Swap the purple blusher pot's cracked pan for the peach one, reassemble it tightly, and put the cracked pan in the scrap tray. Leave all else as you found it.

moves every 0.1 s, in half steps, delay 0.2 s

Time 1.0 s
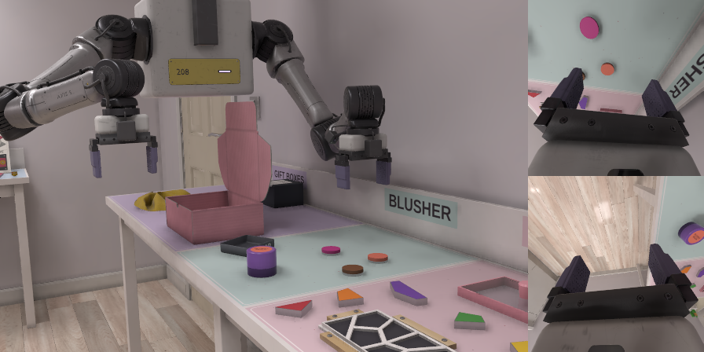C507 R432531519500600500590500543094e362499559 L554546556500600500590500543094e547525634

hold
B503500500
B512500500
B524500500
B536500500
B546500500
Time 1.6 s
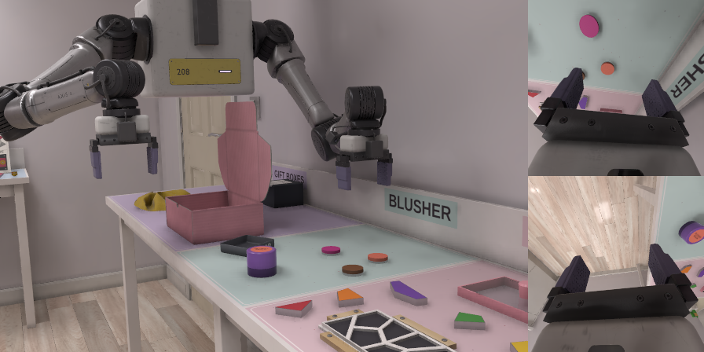C507 R435531514500600500590500543094e364499555 L557547551500600500590500543094e549525630

B555500500
B562501500
B566501500
B569500500
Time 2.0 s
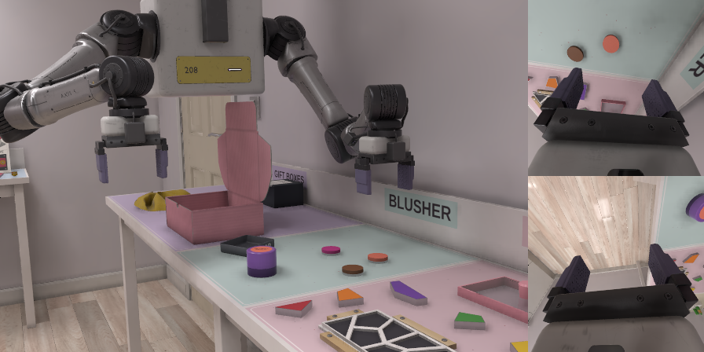C507 R443531495500600500590500543094e374499535 L565546532500600500590500543094e558525610

B569500500
B566500500
B561500500
B554500500
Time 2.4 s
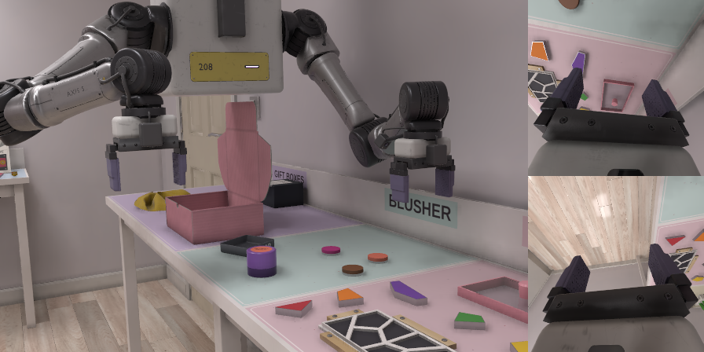C507 R456531469500600500590500543094e386499509 L578546506500600500590500543094e570525584

B545500500
B535500500
B524501500
B512500500
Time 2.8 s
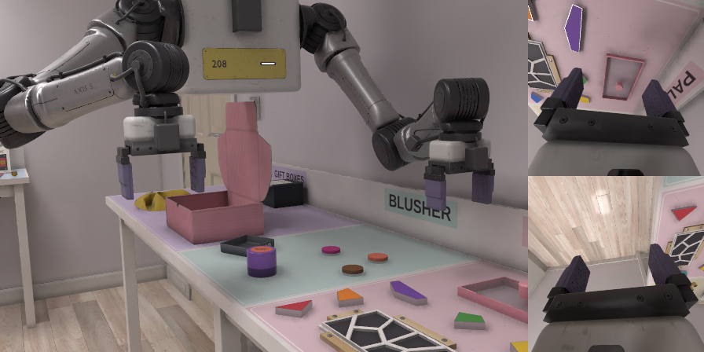C507 R464531451500600500590500543094e394499491 L586546488500600500590500543094e579525566

hold
hold
hold
hold
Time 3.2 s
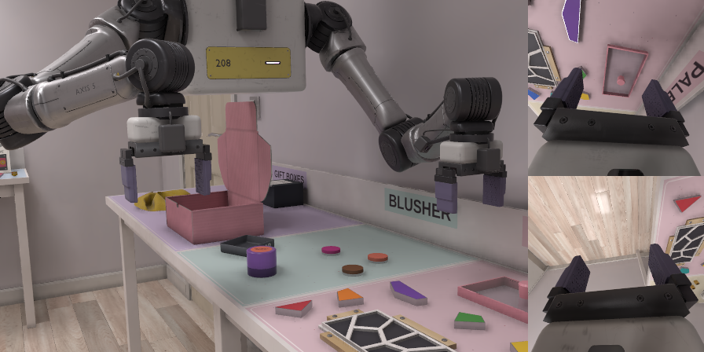C507 R465531449500600500590500543094e396499489 L587546486500600500591500543094e580525563

hold
hold
hold
R511510522500500500490 L485502487497506505500
